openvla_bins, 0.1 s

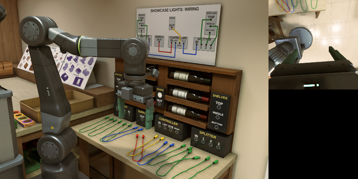R 0 98 763, -1 97 26, 72 19 -66, 110. Base. Camera 1414, 1 -97 -26

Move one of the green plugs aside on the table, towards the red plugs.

128 135 130 128 128 128 255 128 128 128
